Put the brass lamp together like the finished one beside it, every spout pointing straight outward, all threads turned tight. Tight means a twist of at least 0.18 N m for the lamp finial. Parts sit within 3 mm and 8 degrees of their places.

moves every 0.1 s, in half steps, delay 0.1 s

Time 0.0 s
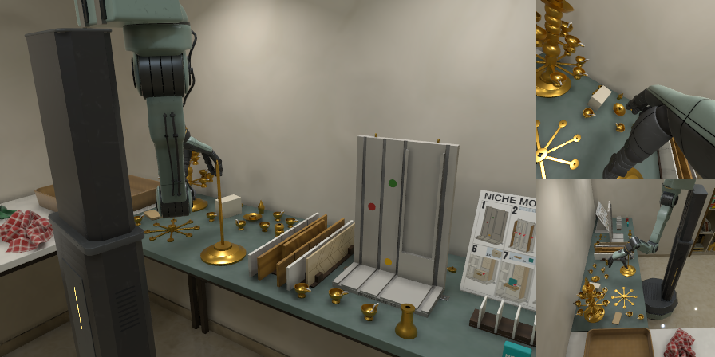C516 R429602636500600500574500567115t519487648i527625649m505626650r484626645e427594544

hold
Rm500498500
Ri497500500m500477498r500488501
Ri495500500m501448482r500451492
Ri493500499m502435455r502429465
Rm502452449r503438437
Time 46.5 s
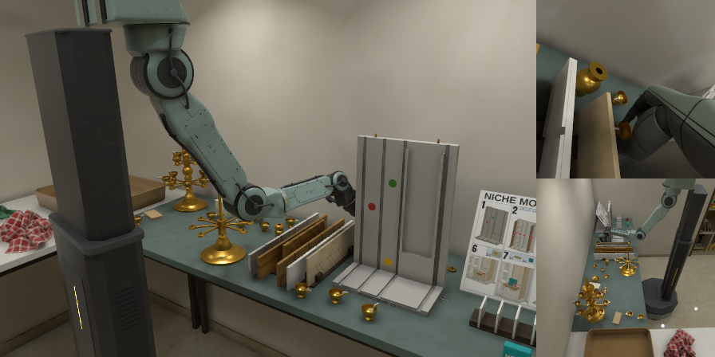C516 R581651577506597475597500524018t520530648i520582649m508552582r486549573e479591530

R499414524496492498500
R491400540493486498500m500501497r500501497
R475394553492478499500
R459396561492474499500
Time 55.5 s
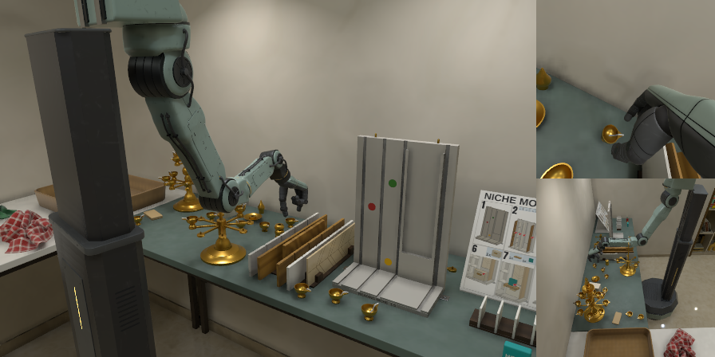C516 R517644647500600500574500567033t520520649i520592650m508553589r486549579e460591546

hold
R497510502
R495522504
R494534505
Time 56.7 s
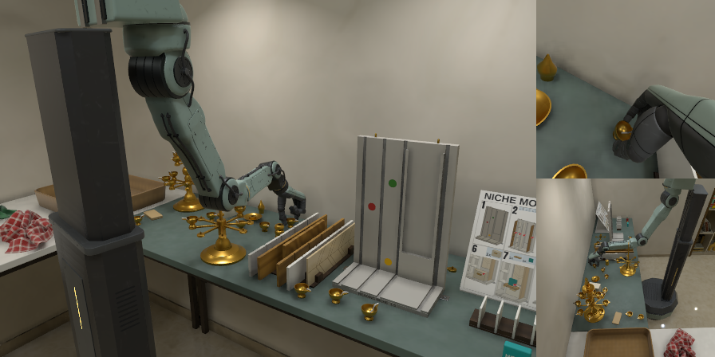C516 R515654649500600500574500568024t520527649i520587650m508553590r486548580e459590547

Rt500501500i500497500
Rt500503499i500496499m500500499r500500499
Rt501508498i501493498m500499496r500500496
Rt501511497i501491497
Ri501491498m500500496r500500496
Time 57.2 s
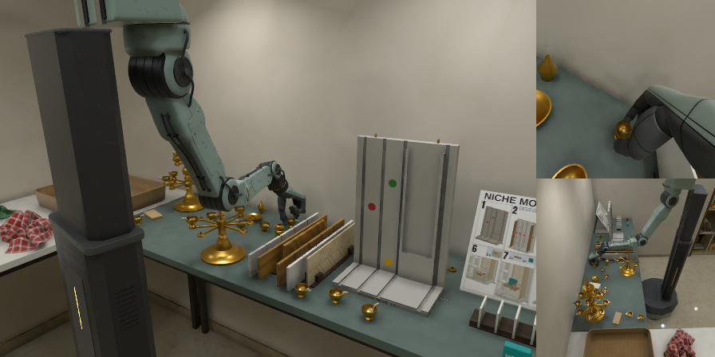C516 R515654649500600500574500568019t520530649i520583650m508553589r486549579e459591547

R500496500t500511498i501489498m500500496r500500497
R500484500m500500496r500500497
R500466500m500500496r500501497
R498438494500498500500t501511498m500500496r500501497
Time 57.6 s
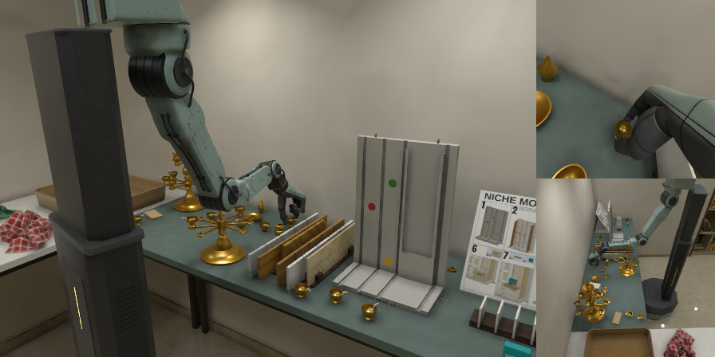C516 R515653649500600500574500568018t519531649i520583650m508552583r486549574e459591547

R496418485497496500500
R492412468497490500500m500500496r500501497
R487414451497484500500
R487420431496478498500m500501497r500501497
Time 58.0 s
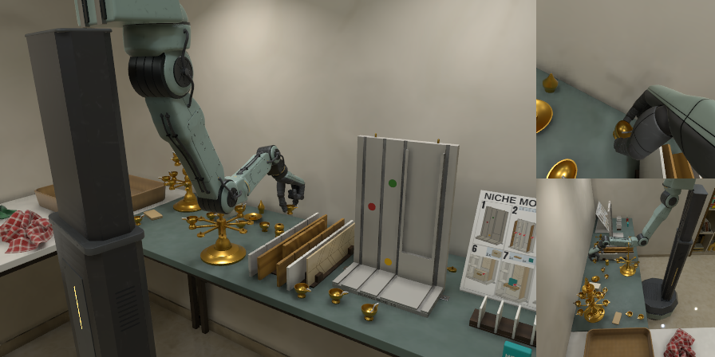C516 R514637645501600500571500570018t519531649i520583650m508552579r486550571e458592544

R488430417496472498500
R489440405498466501500
R486448394500462503500
R472460390501462504500
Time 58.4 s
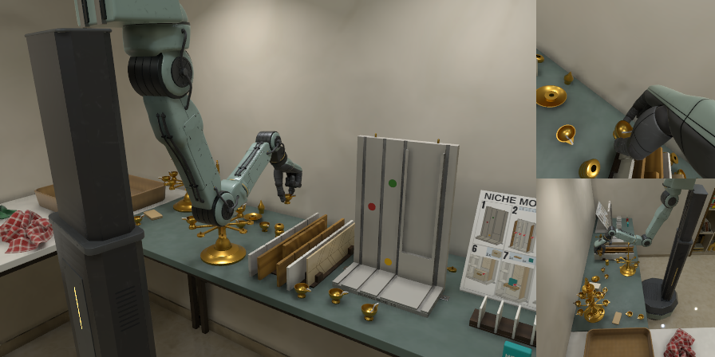C516 R511621628503600499555499583018t519531649i520583650m508553576r486551568e456597532

R450474392501466507500
R427490404499472506500
R410508421498480504500
R406518439497486502500
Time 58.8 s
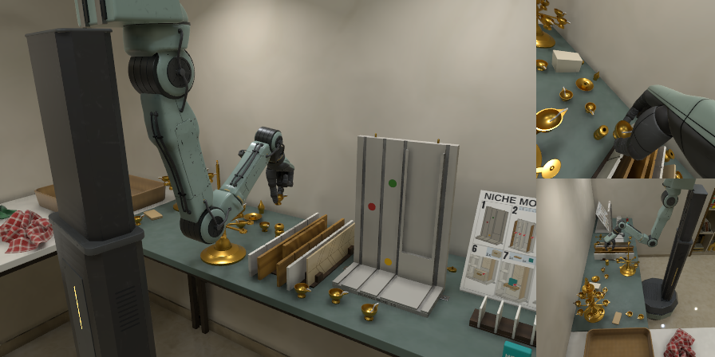C516 R500615606500600502533498594018t519531649i520583650m508553576r486551568e449602516

R412524452498490501500
R428522467498494501500
R450518478
R474512490498498501500
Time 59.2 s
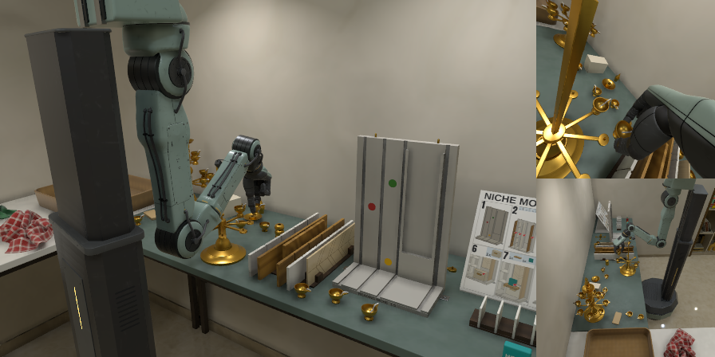C516 R480619594500600501525499597018t519531649i520583650m508553576r486551568e436604499

R490506497
hold
hold
hold
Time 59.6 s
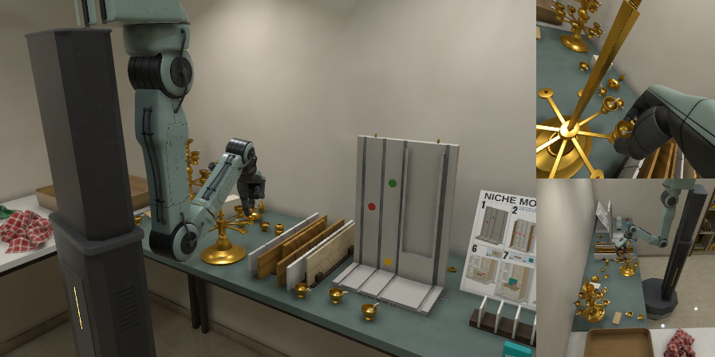C516 R478620594500600500525500597018t519531649i520583650m508553576r486551568e436604498

R500502497
R500506497500502500500
R500510500
R500512500
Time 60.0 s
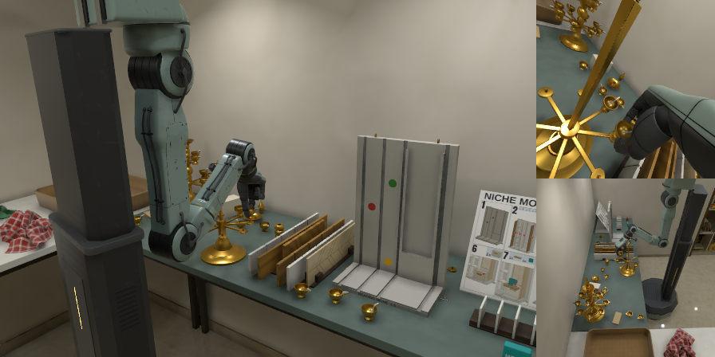C516 R478621593499600500526500597018t519531649i520583650m508553576r486551568e436604498

R500512500
R500510500
R500510500
R500510500
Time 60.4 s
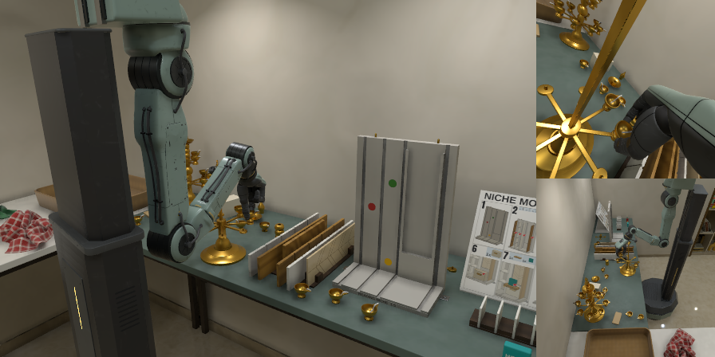C516 R478624593500600500526500597018t519531649i520583650m508553576r486551568e435604497

R500510500
hold
hold
hold
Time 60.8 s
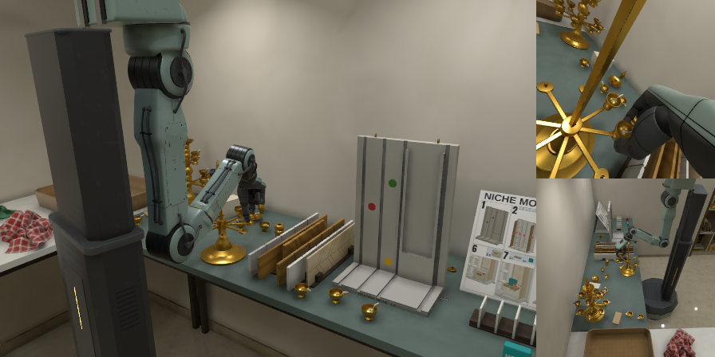C516 R478625593500600500526500597018t519531649i520583650m508553576r486551568e434604496

Rt501508498i501492498r500501500
Rt500503500i500497500
R500498500t500499500i500501500r500499500
Rr500499500
Rt500499500i500501500
Rt500499500
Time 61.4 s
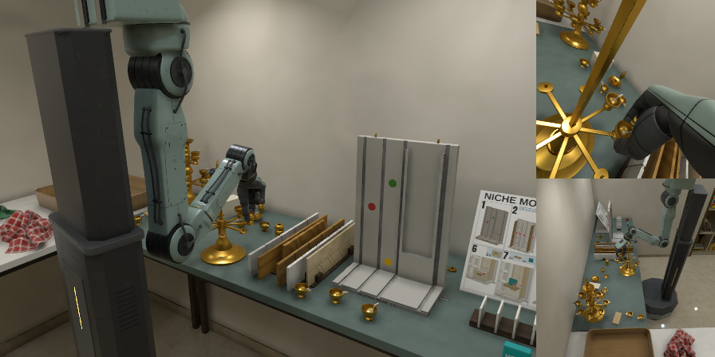C516 R478625593500600500526500597021t519529649i520584650m508553576r486550568e435604496

Rt500497500i500503500
Rt500493500i500506500m500499504r500499503
Rm500500507r500499506
Ri500503500m500500507r500498509
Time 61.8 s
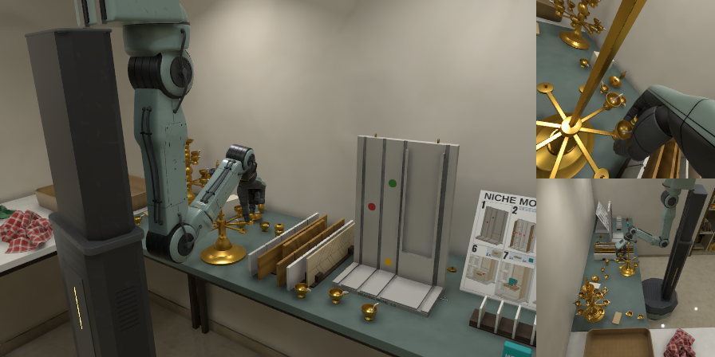C516 R478625593500600500526500597025t519526649i520587650m508553577r486550568e435604496

Rm499500507r500499507
Rm499500506r500499505
Rm500500505r500500503
R500496500
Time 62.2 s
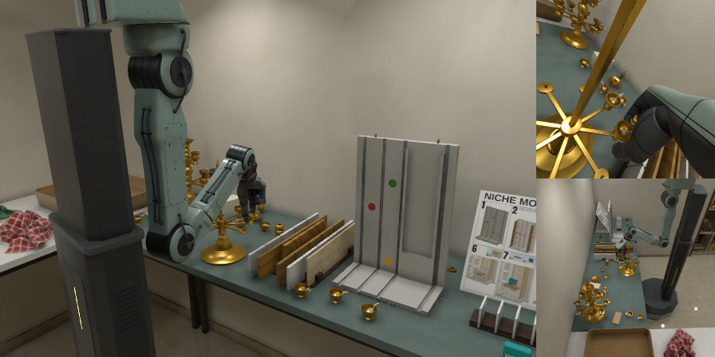C516 R478625593500600500526500597030t519522649i520590650m508553586r486548577e435604496

R504484499t501498500i500502500m500500502
R509470498
R516450498
R527438499500502500500
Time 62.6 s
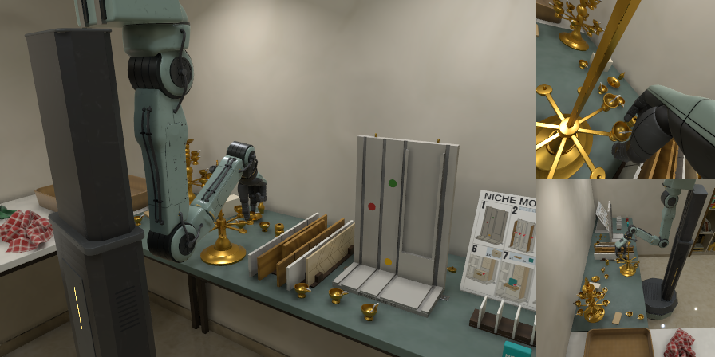C516 R479622593500600500526500597032t520521649i520592650m508553589r486548579e435604497

R554440501499508498500t500498500i500501500
R582450501499516498500
R605466504498522497500
R618482504496524495500
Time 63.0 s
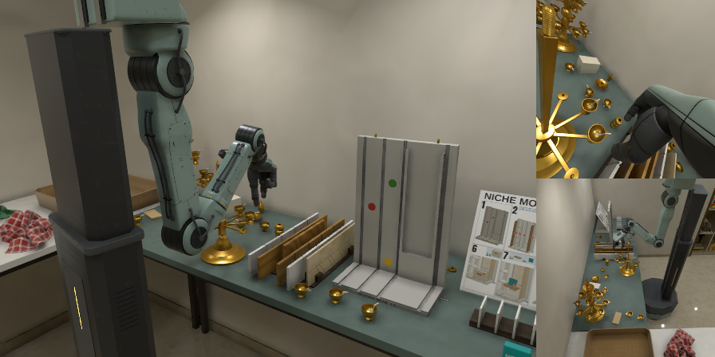C516 R490609593500600501532499595035t520519649i520593650m508553590r486548579e443604508

R619492503498526494500
R620500500497528492500
R620510500495528491500
R618516501494530489500
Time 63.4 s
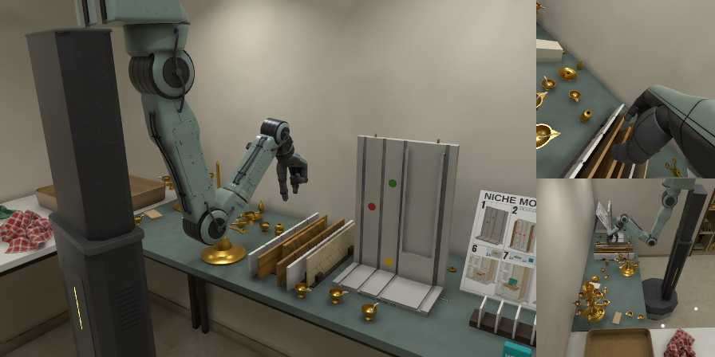C516 R516607593503600498549500587035t520519649i520593650m508553590r486548579e455601518

R618522501494530489500
R618528501494530489500
R616534498493530491500
R613540498493530491500
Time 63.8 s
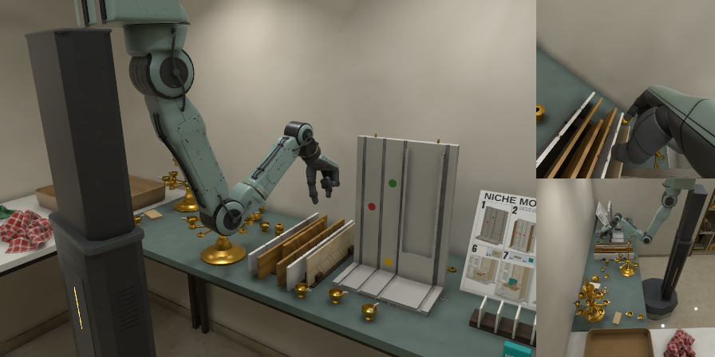C516 R543611592508599492568501574035t520519649i520593650m508553590r486548579e465597524

R611548499493532491500
R608552501493532491500
R600554500493528491500
R591558499494526492500
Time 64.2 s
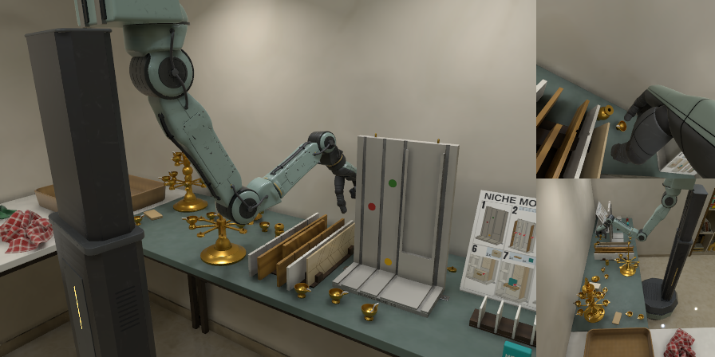C516 R568621591509598483583502555035t520519649i520593650m508553590r486548579e476592531

R581558500495524494500
R571556500498522494500
R560552501498520494500
R552550502496518495500
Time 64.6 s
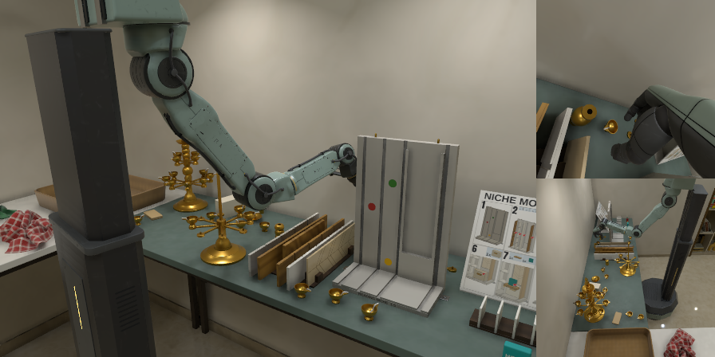C516 R586633590508597478592501539035t520518649i520593650m508553590r486548579e487584537

R541544503498514497500
R530536502500510497500
R516524500
R503510500500502497500
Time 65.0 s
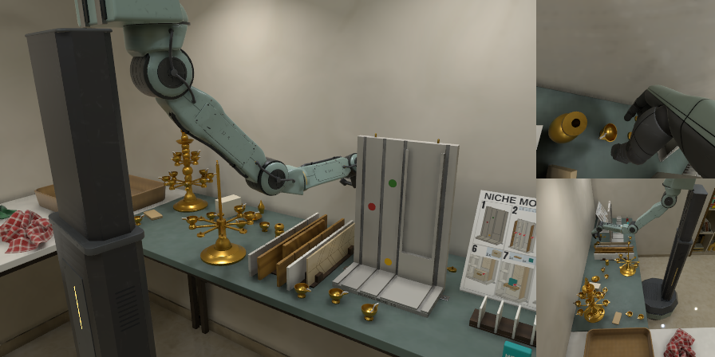C516 R596642590506597475596501528035t520518649i520593650m508553590r486548579e495576542

R498502501
hold
hold
hold
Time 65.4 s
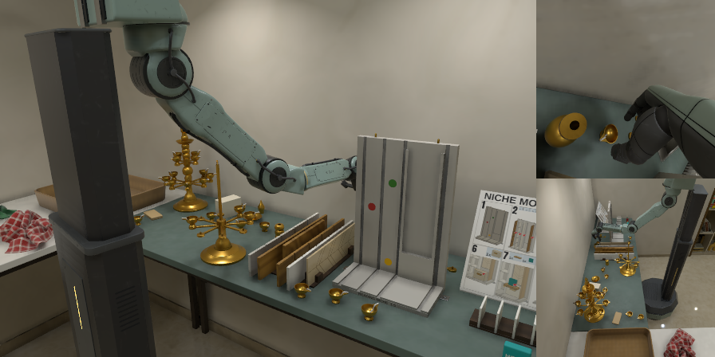C516 R597644590507597475596500527035t520518649i520593650m508553590r486548579e495575542

R500512500
R500522500
R500532500
R500536500t500503500i500498500
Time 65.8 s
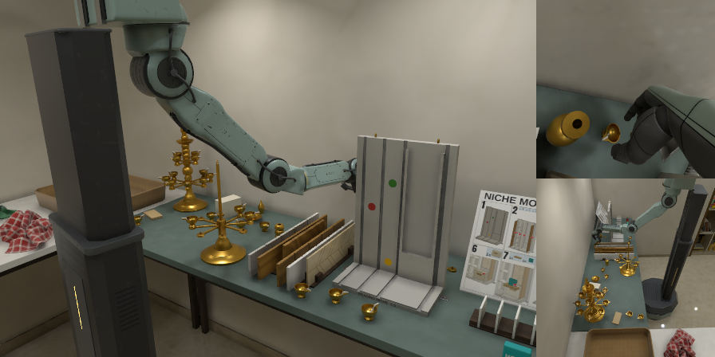C516 R597646590507596475596500527035t520518649i520593650m508553590r486548579e496575543

R498534501t500505499i500496499
R498526501t500502500i500498500
R500514500t500504500i500496500
R500506500t500506500i500494500
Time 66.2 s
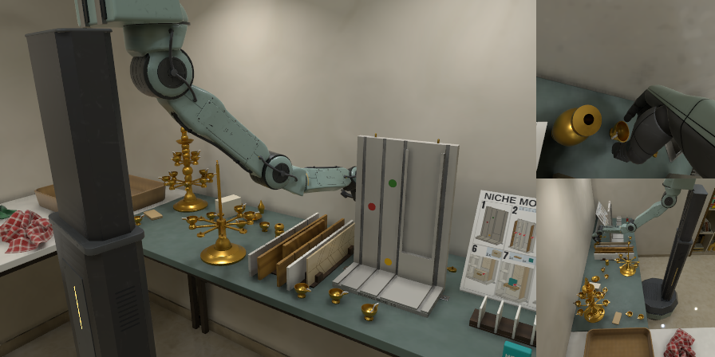C516 R596653590507596475596500527030t520522649i520590650m508553590r486548579e497573544

Rt500510500i500490500
Rt500511500i501489500
Rt500511500i501488500
Rt500501499i500497499
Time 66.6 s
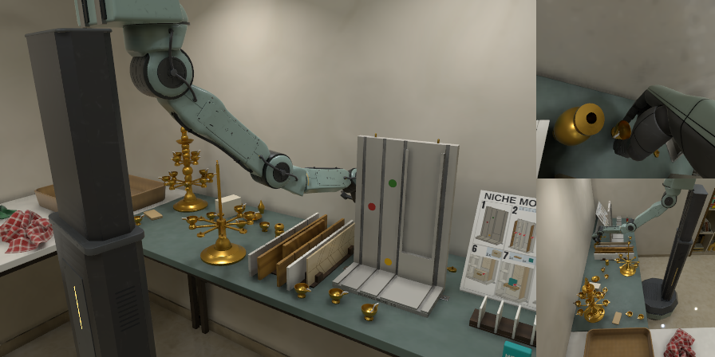C516 R597654590507597475596500527021t520529649i520584651m508553589r486548579e498572544

Rt501505498i501494498m500500497r500500498
Rt501509497i501491497m500500496r500500496
hold
Rt501511498i501489498m500500496r500500496
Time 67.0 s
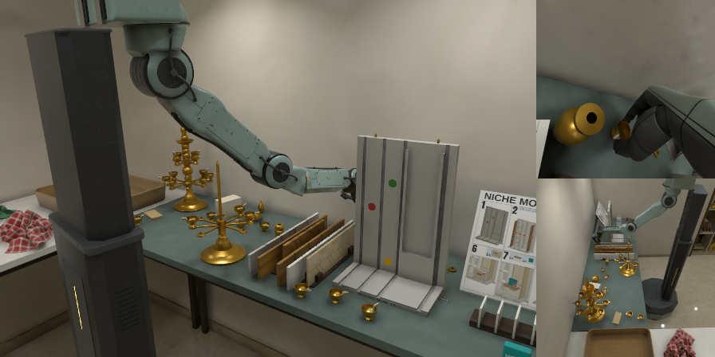C516 R596654590507597475596500527020t520529649i520583650m508553586r486548577e498572544

R500496500m500500496r500500497
R500484500m500500496r500500497
R500468500m500500496r500501497
R494452499501496502500
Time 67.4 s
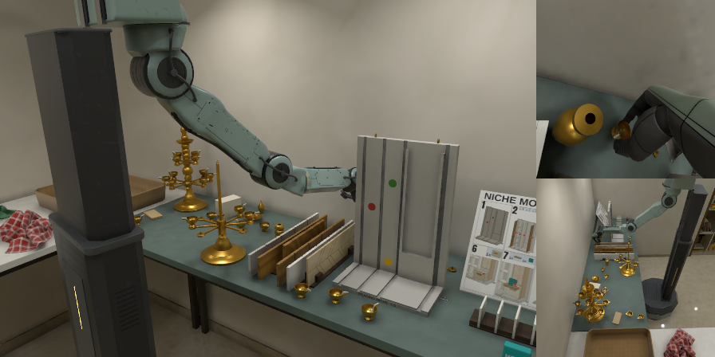C516 R597652590507597475596500527019t520529649i520582650m508553582r486548573e496574543

R486444496500492500500m500500496r500501497
R475442494500488500500
R463440496500484500500m500501497r500501497
R455440497500480503500
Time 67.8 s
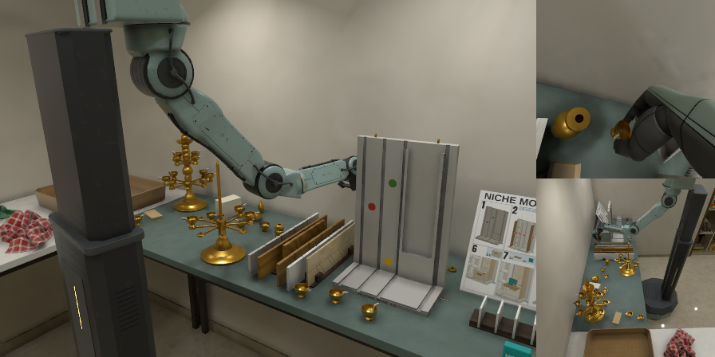C516 R594641590509597476595499532019t520529649i520582650m508553578r486550570e491580540

R447442501500476503500
R437442504501472502500m500500499r500502499
R425442505502470503500
R412442508502466503500
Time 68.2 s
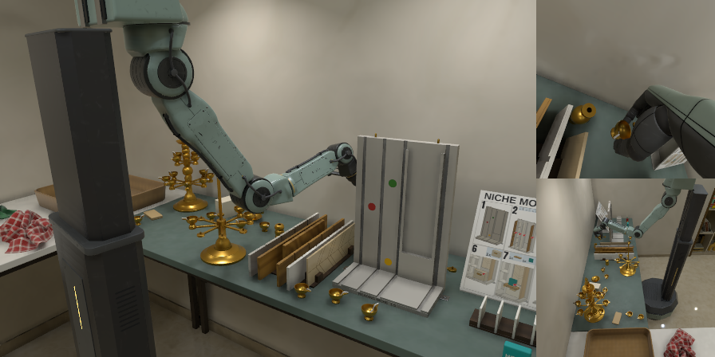C516 R580626590513597479586499551020t520529649i520582650m508554576r486551567e480589532

R399446514504462505500
R387454518503460508500
R384462520503460508500
R382468522505460509500
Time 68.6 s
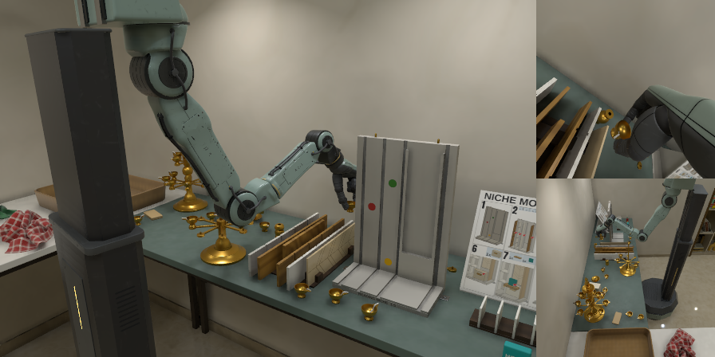C516 R561616593516598485570499571020t520529649i520582650m508554576r486552567e472594528

R382474522503460510500
R382478522503460510500
R379482521504460512500
R378484520503460513500
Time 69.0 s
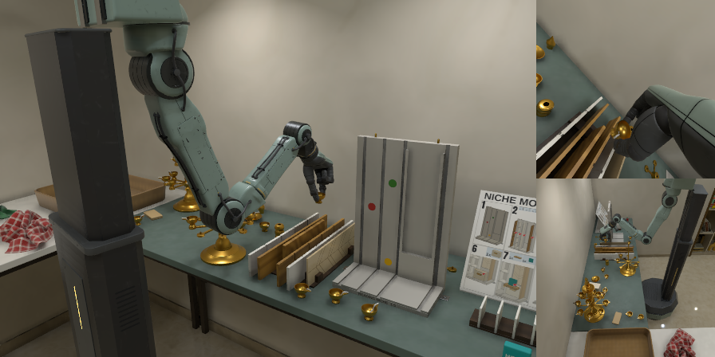C516 R535610598515599493546499589020t520529649i520582650m508554576r486552567e463598524

R380484516501460512500
R385484512501464512500
R397484508500472510500
R417486504501480507500
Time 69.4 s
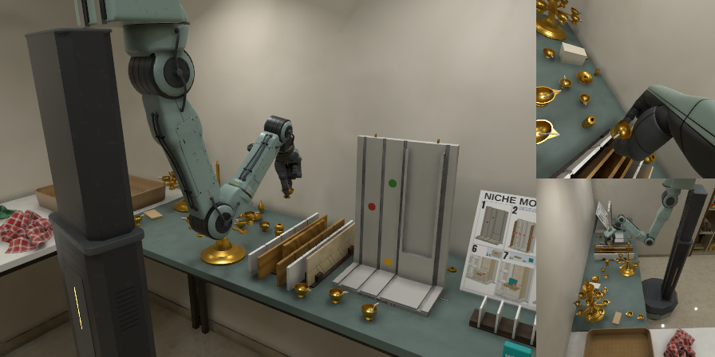C516 R508606602509600498518500598020t520529649i520582650m508554576r486552567e456600521

R441490503499488506500
R464494503
hold
R498500501501500502500
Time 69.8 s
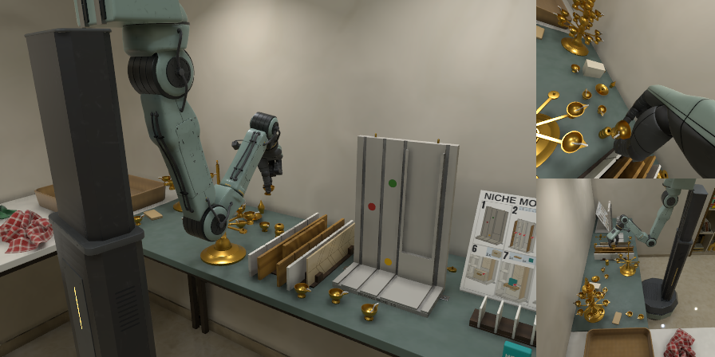C516 R494603603507600499508500600020t520529649i520582650m508554576r486552567e453601521

R500500500501500502500
hold
B500500497
B500500487
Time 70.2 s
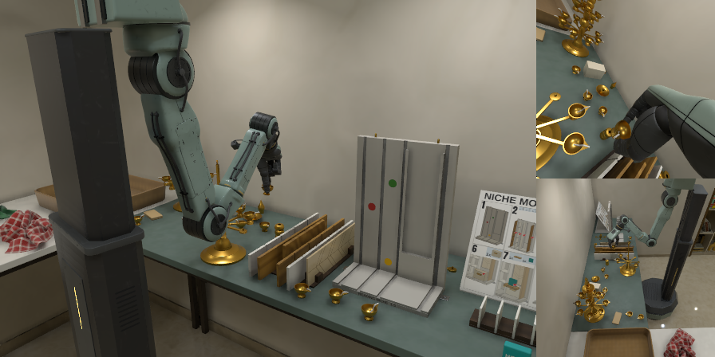C516 R494603603506600499508500600020t520529649i520582650m508554576r486552567e453601520

B500500473
R504500499 B500500460
B500500451
B500500447
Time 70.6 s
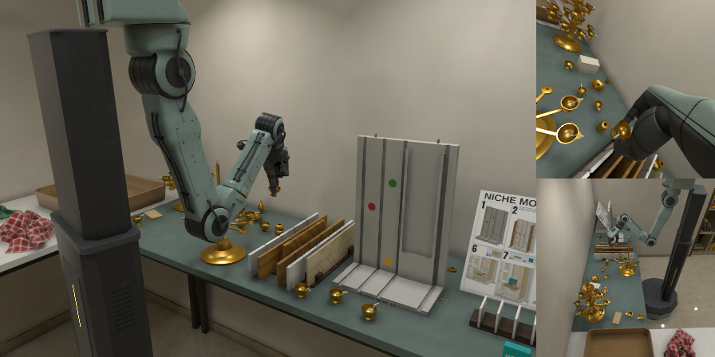C516 R502603597506600499516500599020t520529649i520582650m508554576r486552567e455601518

B500500449
B500500455
B500500464
B500500477
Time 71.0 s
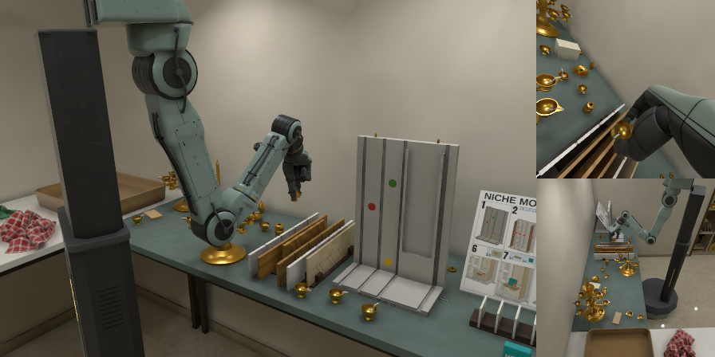C516 R519603584506600498531500595020t520529649i520582650m508554576r486552567e460601513

B499500490
R497500502 B492500492
B480500483
R495496497 B468501470
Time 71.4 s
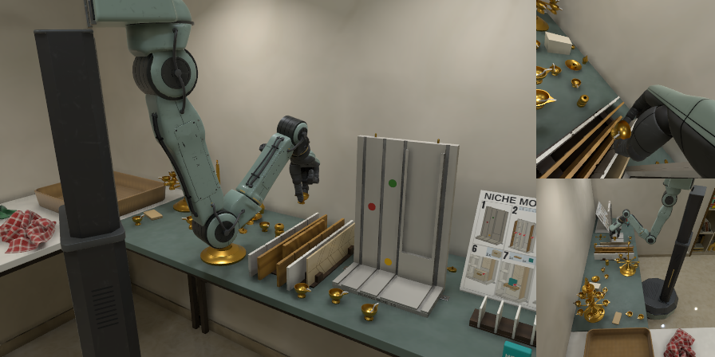C516 R522604579505600498536500593020t520529649i520582650m508554576r486552567e459601510

R494494492 B458501460
B451502455
R499498498 B447502451
B447502451
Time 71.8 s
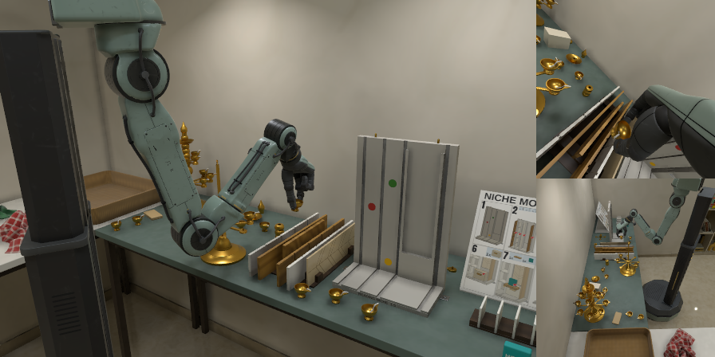C516 R516603559505600497546500589020t520529649i520582650m508554576r486552567e446601499

B451502454
B458502460
B468501470
B479501482
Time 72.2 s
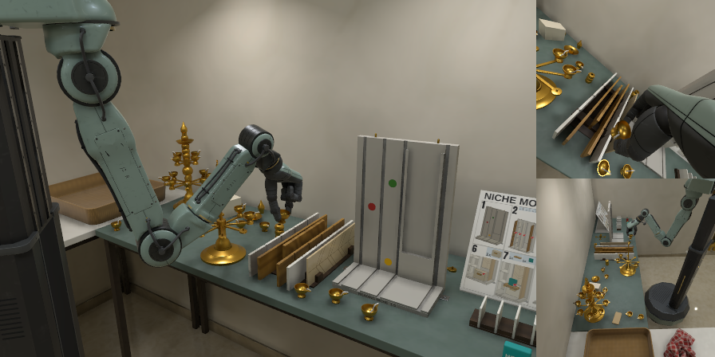C516 R504603537505600497558500581020t520529649i520582650m508554576r486552567e427601487

R504504505 B491501492
R504504505
hold
R503500500
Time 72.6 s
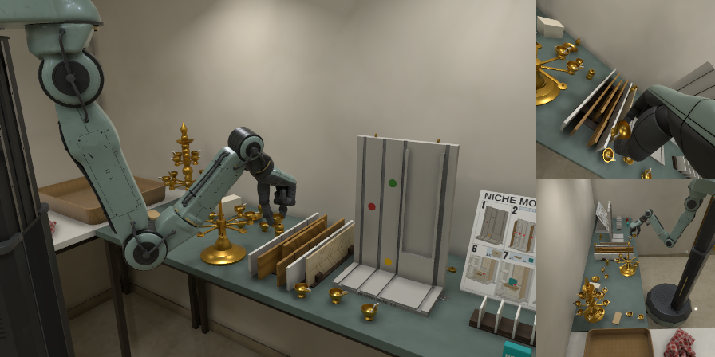C516 R501603532505600497561500579020t520529649i520582650m508554576r486552567e422601485

hold
hold
hold
hold
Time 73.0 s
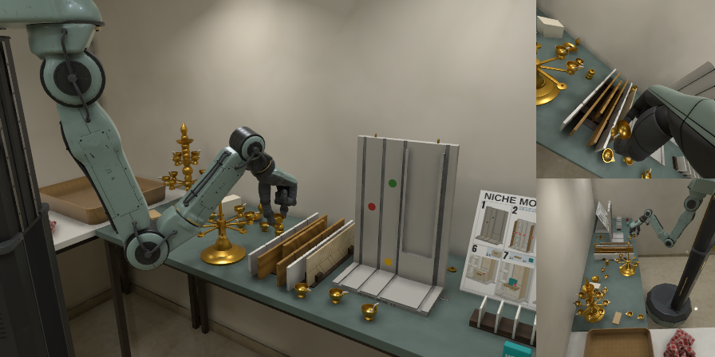C516 R501603532505600496561500579020t520529649i520582650m508554576r486552567e422601485

R486506508500496500500
R466510519499492498500
R440516534498486497500
R420522547499478496500
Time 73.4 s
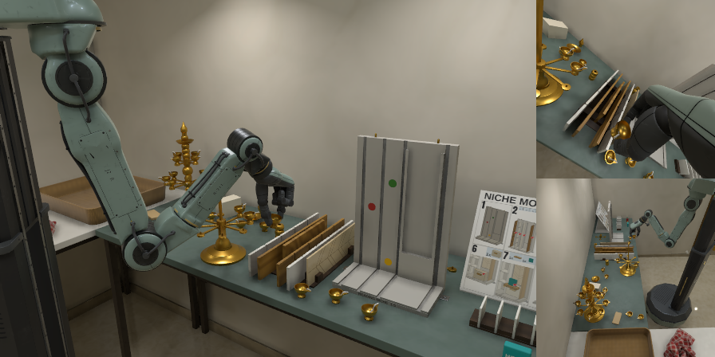C516 R498605534505600496558500581020t520529649i520582650m508554576r486552567e420602485

R405522560498468494500
R395524567498462494500
R393524571498460491500
R392524570500460490500
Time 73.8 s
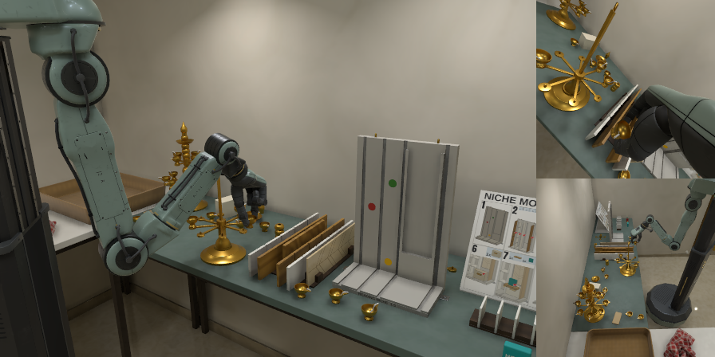C516 R478610547511599495539500592020t520529649i520582650m508554576r486552567e408603482

R395524564500466490500
R399526556500472490500
R403526551501476492500
R408524545501482492500
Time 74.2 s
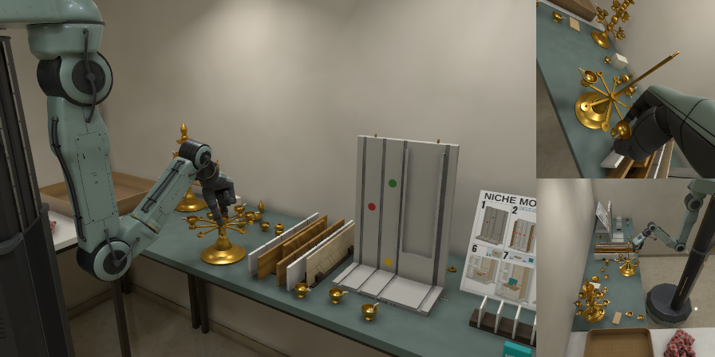C516 R456615561521598497514500599020t520529649i520582650m508554576r486552567e399604476

R426520535502486493500
R449516522502490496500
R471510512
hold
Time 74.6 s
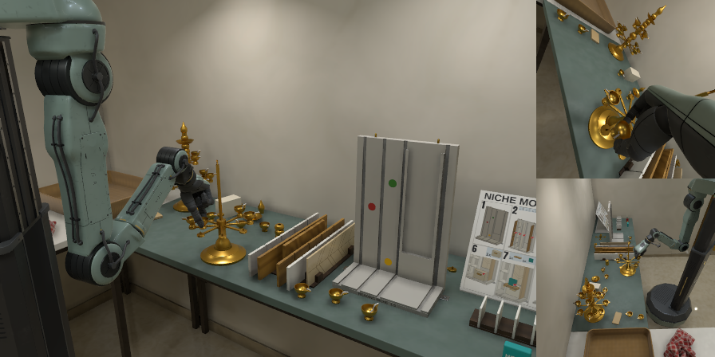C516 R440619569527596500503499600020t520529649i520582650m508554576r486552567e397604471

hold
hold
R501502502501502502500
R501506502504504502500
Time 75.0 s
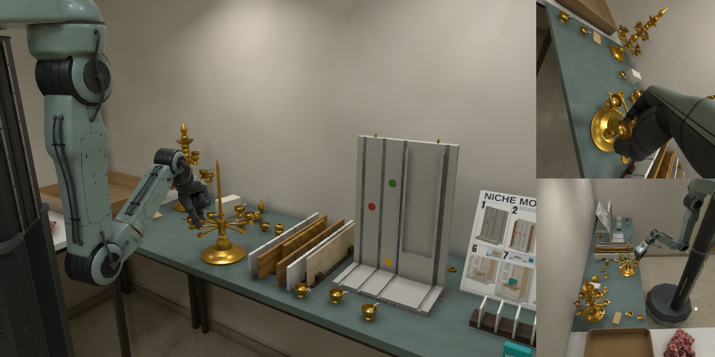C516 R439620570526596500503499600020t520529649i520582650m508554576r486552567e396604470

R502510499505506503500
R502510499504506502500
R500510500501504502500
R500510500501502502500
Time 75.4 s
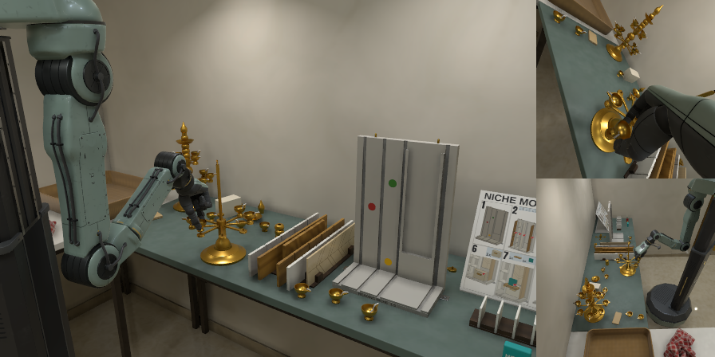C516 R439622570525597502507496600020t520529649i520582650m508554576r486552567e395603468

R500510500
R500510500
R500508500
R500508500
